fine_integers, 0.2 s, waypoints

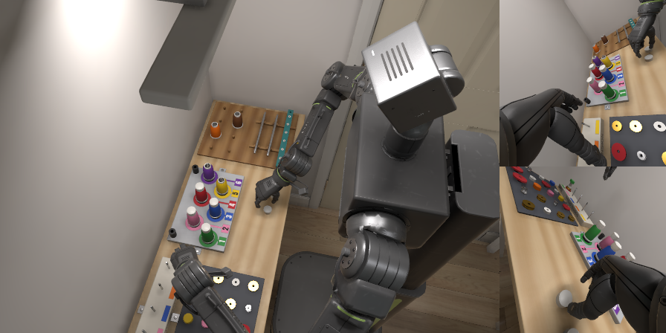R 314 -116 51, 0 0 -100, 85 53 0, 25, tips 13 14 105, 13 65 106, 5 36 62, -8 34 55, -18 33 50. L 451 188 196, 0 0 -100, -57 82 0, 81, tips 13 10 103, 18 -89 104, 3 -89 105, -11 -90 102, -24 -88 86. Base. Camera 236 504 1201, 12 -54 -83, -98 -21 0
31373,-11622,5068,15291,27402,-14,2459,1261,1364,10461,1261,6529,10561,482,3637,6194,-801,3359,5506,-1764,3324,4979,45129,18816,19636,9451,-29936,-38,8060,1262,1030,10332,1775,-8900,10427,335,-8949,10526,-1056,-9013,10209,-2368,-8785,8576,0,0,0

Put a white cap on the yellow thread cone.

30602,-11740,4480,15294,27428,-44,2447,1291,1404,10531,1260,6434,10560,527,3627,6129,-804,3369,5463,-1746,3325,4982,45173,18829,19598,9452,-29934,-39,8060,1259,1028,10332,1775,-8898,10428,335,-8947,10526,-1057,-9014,10208,-2368,-8783,8577,-3,-1,1
